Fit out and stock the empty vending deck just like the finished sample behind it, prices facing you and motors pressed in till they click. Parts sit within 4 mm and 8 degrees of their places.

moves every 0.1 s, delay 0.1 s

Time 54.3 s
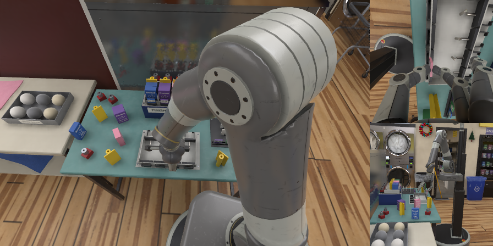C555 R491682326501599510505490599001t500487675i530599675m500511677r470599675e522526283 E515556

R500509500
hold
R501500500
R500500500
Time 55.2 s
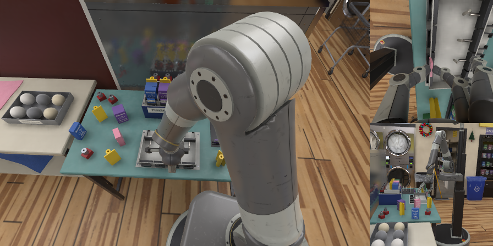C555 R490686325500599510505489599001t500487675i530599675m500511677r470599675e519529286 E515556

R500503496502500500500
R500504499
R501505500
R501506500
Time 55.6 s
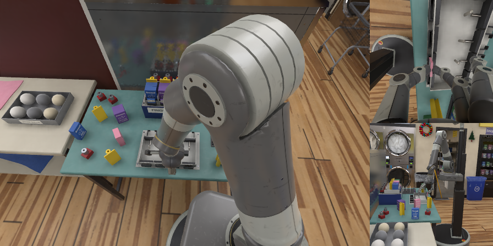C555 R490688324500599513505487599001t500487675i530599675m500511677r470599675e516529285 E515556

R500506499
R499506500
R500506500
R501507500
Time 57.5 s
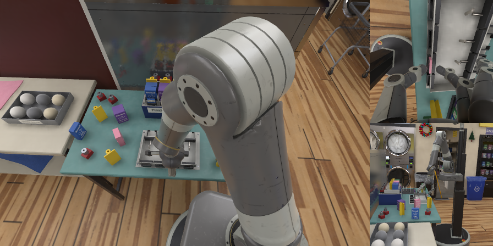C555 R490688324500599513505487599023t500476676i530613667m500522678r470612667e515530286 E515556

R513481505i500510492r500510492
R524486509i500507494r500507494
R534488513
R542487515
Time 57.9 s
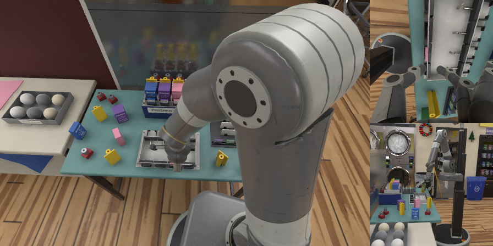C555 R496681327500599513505487599026t500474676i530624658m500523678r470623659e525525281 E515556

R547486517i500503497
R550486518
R550487518499500499500
R550487518
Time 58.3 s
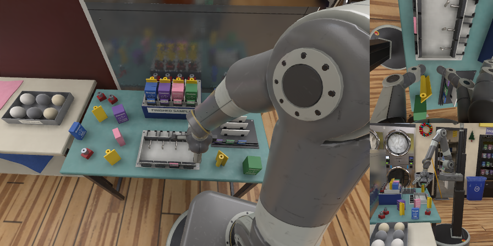C555 R519674335499599513505487599026t500474676i530622660m500523678r470624657e538521279 E515556

R550489518
R551492518
R550500518499501500500
R550507519
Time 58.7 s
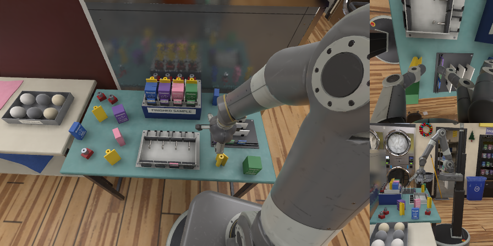C555 R538670342500599512504488599026t500474676i530622659m500523678r470624657e547520278 E515556

R550514519
R548517517500500499500
R544518515
R539518514
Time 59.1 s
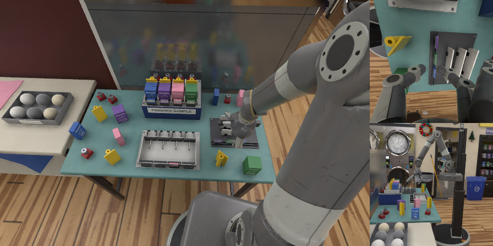C555 R560675350499599510505490599026t500474676i530622659m500523678r470624657e556525288 E515556

R532517511
R524515508500500499500
R513514505
R504513502
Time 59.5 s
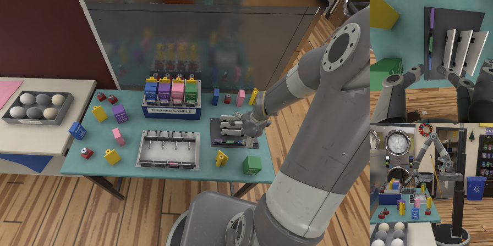C555 R575684355500599510505490599026t500474676i530622659m500523678r470624657e564530297 E515556

R500509500
hold
hold
R500500499
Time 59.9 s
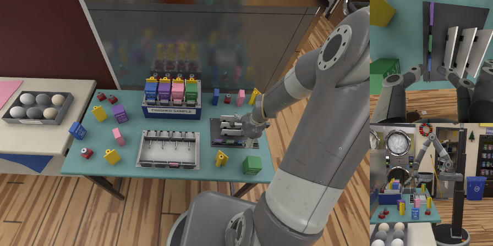C555 R575687355500599510505490599026t500474676i530622659m500523678r470624657e566532300 E515556

hold
hold
R500503500t500504500i500502498m500497500
R501507500m500496500
R501510500t500504500m500496500
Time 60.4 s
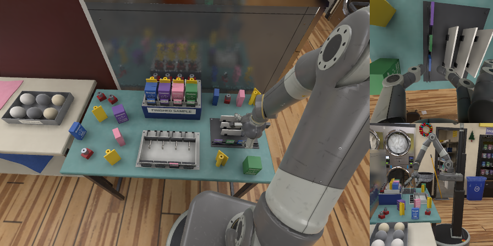C555 R575687355500599510505490599026t500474676i530622659m500523678r470624657e566533300 E515556

R501511500t500504500i500503497m500496500
R500510500t500504500m500496500
R500509500t500504500m500496500
R500506500t500504500m500496500
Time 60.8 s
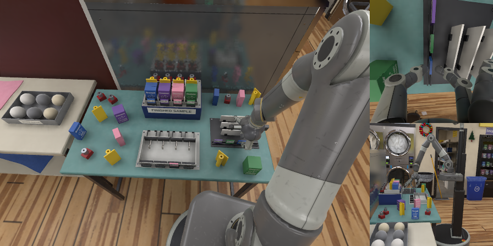C555 R576692355500599510505490599015t500479676i530621660m500518678r470624657e567535304 E515556

R500503500t500504500m500496500
R500501500t500504500m500496500
Rt500504500m500496500
Rt500504500m500496500
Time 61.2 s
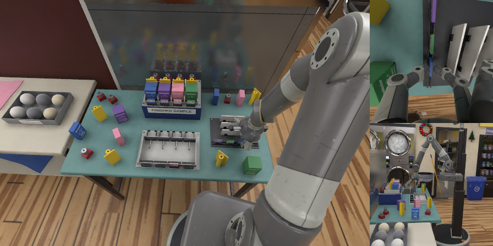C555 R576694355500599510505490599006t500484675i530621661m500514678r470624657e567536305 E515556

Rt500504500m500495500
R500498500t500503499i500503497m500494498r500499501
R500492500t500506497i500499500m500488494r500493506
R500483500t500510495i500496504m500483491
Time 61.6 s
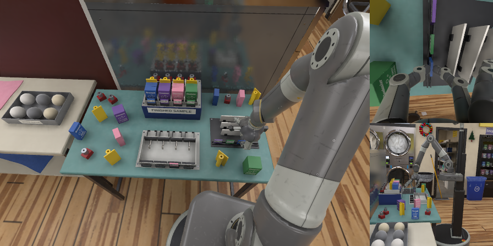C555 R576693355500599510505490599002t500486676i530621661m500512679r470624657e567536305 E515556

R499476499i500494505m500484492r500492506
R496473499t500511495i500494504m500484493r500492506
R488477497i500494504r500492506
R478482495i500495504r500492505
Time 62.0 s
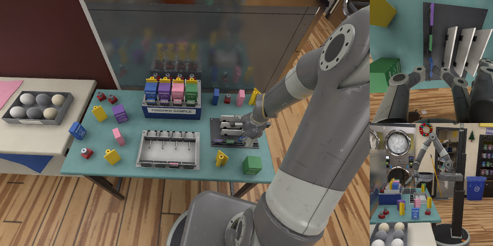C555 R575686355500599511505489599000t500486675i530615665m500510677r470616664e565531297 E515556

R466485492i500493504r500492505
R457487490i500493504r500492505
R452490489i500495503r500492505
R449493488i500495503r500492505
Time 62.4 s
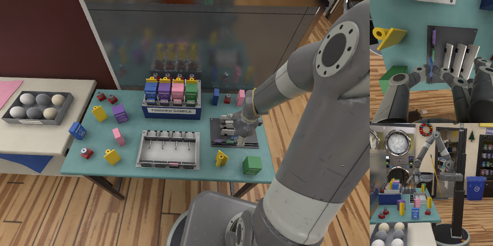C555 R561677352501599511505489599000t500487675i530605671m500510677r470606671e556526290 E515556

R448495487
R448497487
R448500487
R448502488
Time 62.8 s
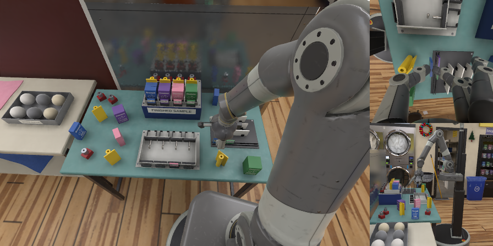C555 R538675346501599511505489599000t500487675i530601674m500510677r470599675e546523285 E515556

R448503488
R448503488
R447504487
R447504487
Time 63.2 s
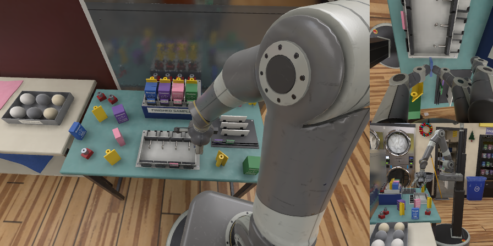C555 R515676341501599511505489599000t500487675i530601674m500510677r470598676e536524284 E515556

R448504488
R449503488
R449504487
R448504487
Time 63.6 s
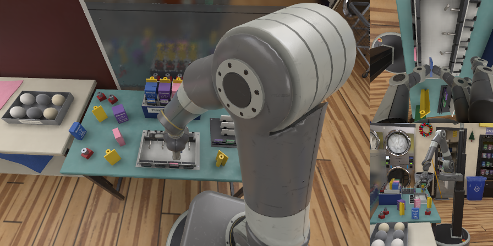C555 R492677335501599510505490599000t500487675i530601674m500510677r470598676e524526284 E515556

R448503488
R451503488
R457505489
R464506491
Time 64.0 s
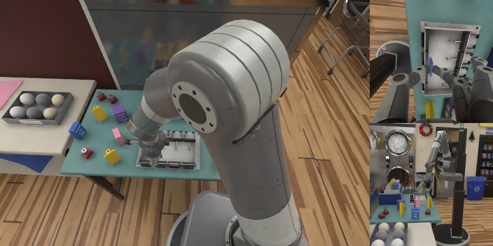C555 R470679330501599510505490599000t500487675i530601674m500510677r470598676e512530284 E515556

R474508494
R482510496
R491512498
R498513499
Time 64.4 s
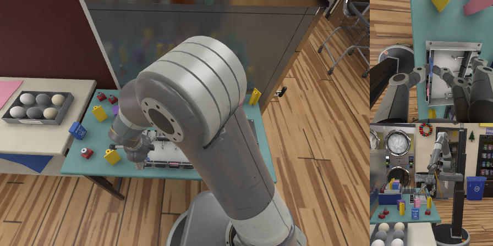C555 R457683327501599510505490599000t500487675i530601674m500510677r470598676e504535284 E515556

R500508500
R501503500
hold
R500500500
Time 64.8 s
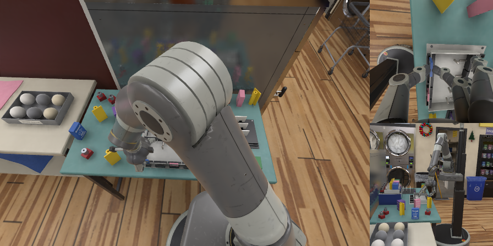C555 R456686326500599510505490599000t500487675i530601674m500510677r470598676e502537285 E515556

hold
hold
hold
R501501499501500500500
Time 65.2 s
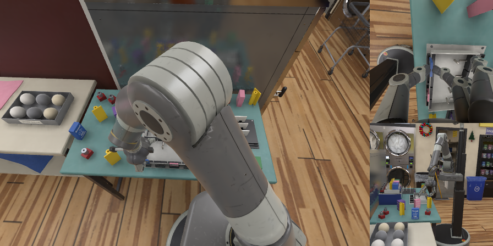C555 R456687326500599510505490599000t500487675i530601674m500510677r470598676e502537286 E515556

R501502499
R501503499501500500500
R500504500
R500505500
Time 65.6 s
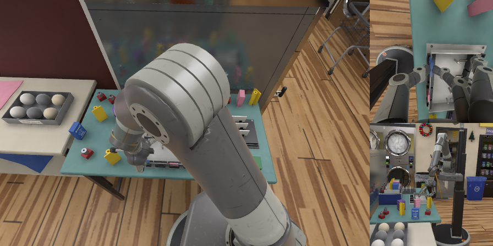C555 R456688326500599512505488599000t500487675i530601674m500510677r470598676e501537285 E515556

R500505500
R500506500
R500506500
R500507500
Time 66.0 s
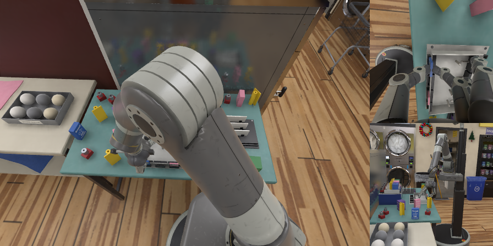C555 R456690326500599512505488599000t500487675i530601674m500510677r470598676e499538286 E515556

R500507500
R501506500
R501503500
hold
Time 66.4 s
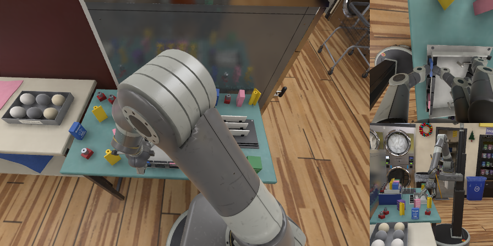C555 R456693326500599512505488599000t500487675i530601674m500510677r470598676e497540287 E515556

R500500500
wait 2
R500501500t500506498m500492497
Rt500500501m500499500
Rt500498500m500501500
Rt500497500m500503500
Rt500496499m500504499
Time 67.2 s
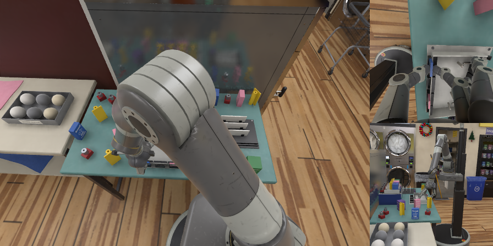C555 R456693326500599512505488599003t500485676i530601674m500512678r470598676e497540287 E515556

R500498500t500491500i500507496m500509500r500508496
R501491500t500490500i500514491m500510500r500515491
R501484500i500518488r500514491
R501479500t500496500i500516488r500517488
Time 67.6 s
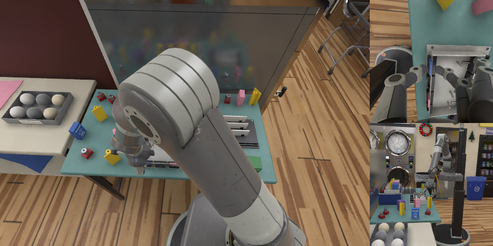C555 R456692326500599512505488599017t500479675i530606671m500519678r470605672e498539286 E515556

R502478501r500513489
R511483503i500506495r500510491
R520490505r500506495
R530493509i500505496
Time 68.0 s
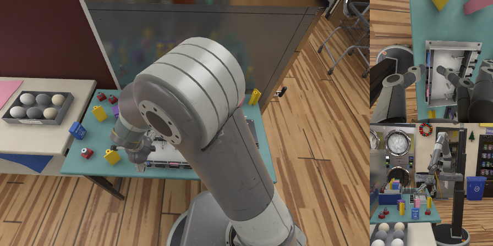C555 R460683327500599512505488599025t500475676i530620661m500523678r470622659e504534283 E515556

R538494511i500503497
R544495512
R548496514
R550496514i500501499
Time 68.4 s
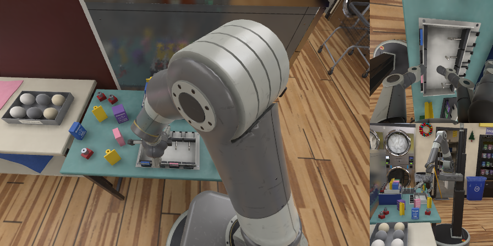C555 R477680332500599512505488599025t500475676i530624658m500523678r470625657e514530284 E515556

R551496514499501499500
R550496515
R550497515
R550496514
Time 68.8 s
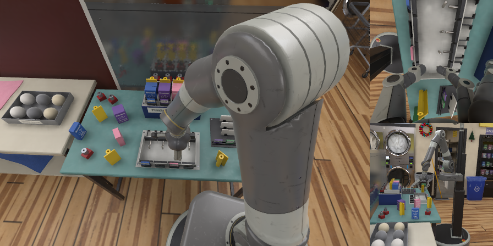C555 R499679339500599511505489599025t500475676i530624657m500523678r470625657e526527286 E515556

R550496514
R550496515500500500500
R550496515
R550497515
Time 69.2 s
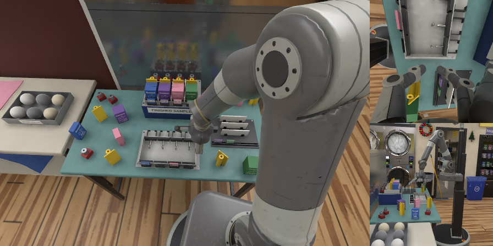C555 R521677345500599511505489599025t500475676i530624657m500523678r470625657e537525287 E515556

R550499514
R549502514
R548506514
R544510513
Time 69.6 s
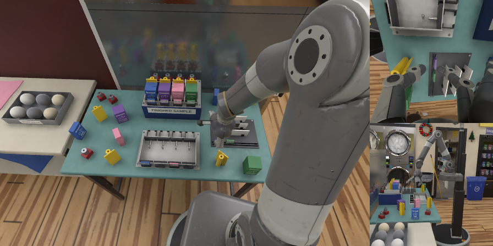C555 R543677351500599511505489599025t500475676i530624657m500523678r470625657e548525290 E515556

R538512511
R529513508
R521513506
R512512503
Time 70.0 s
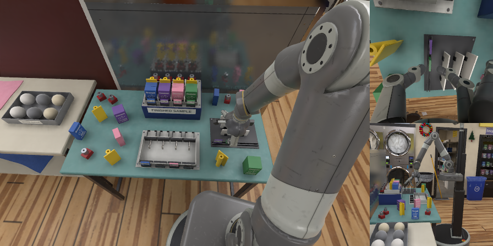C555 R558683356500599511505489599025t500475676i530624657m500523678r470625657e556529296 E515556

R504512501
R500508500
hold
R500500500
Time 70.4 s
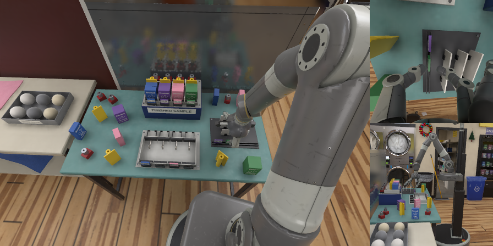C556 R560687356500599511505489599025t500475676i530624657m500523678r470625657e558532301 E515556

hold
hold
R501504499499500500500t500504500m500496500
R502507499
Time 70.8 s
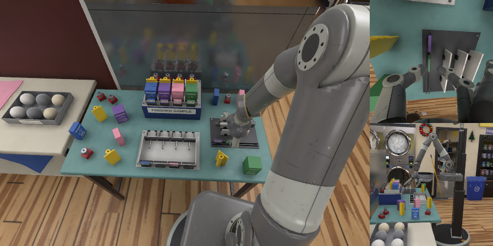C555 R560687356500599511505489599025t500475676i530624657m500523678r470625657e558532301 E515556

R502510500499499500500t500504500
R501511500t500504500m500496500
R500510500t500504500m500496500
R500509500t500504500m500496500
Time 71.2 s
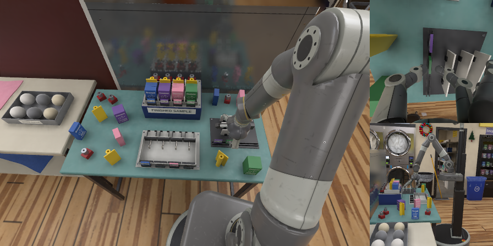C555 R561692356500600509505491599016t500479675i530624657m500519678r470625657e559534304 E515556

R500506500t500504500m500496500
R500503499t500504500m500496500
Rt500504500m500496500
Rt500504500m500496500
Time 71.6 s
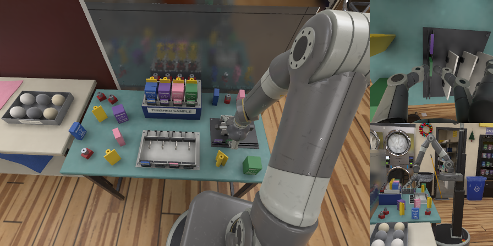C555 R561694356500600510504490599008t500483675i530624657m500514678r470625657e559536306 E515556

Rt500504500m500496500
Rt500499500m500499500
R500499500t500503498i500497502m500493497r500498502
R500492500t500507497i500493506m500487494r500494505
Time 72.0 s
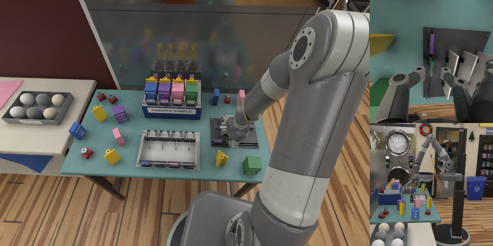C555 R561694356500600510504490599004t500485676i530624657m500512678r470625657e559536306 E515556

R500483500t500511495i500493506m500484492r500493506
R499475500i500492506m500485493r500492506
R497472498i500492506r500492506
R489474493t500510496i500492506r500492506
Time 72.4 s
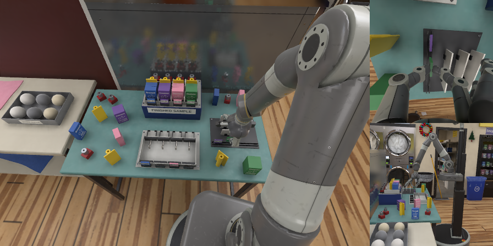C555 R560685356500599510504490599001t500486675i530616664m500510677r470617664e558532301 E515556

R480477488i500492505r500492505
R470476483i500492505r500492505
R464474479500500500500i500492505r500492505
R460476476i500492505r500492505
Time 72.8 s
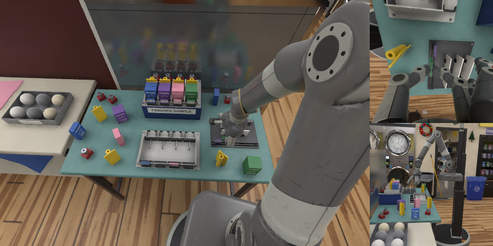C556 R550674350500599510505490599000t500486675i530606670m500510677r470607670e553525289 E515556

R457481474i500492504r500492504
R455492473
R455504473
R456514474i500496501r500496502
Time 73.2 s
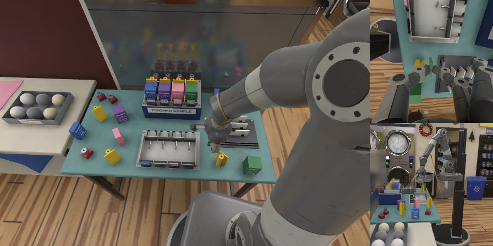C555 R531668338501599511505489599000t500486675i530598675m500510677r470598675e546520275 E515556

R457520475
R462522477
R467522480
R475520485
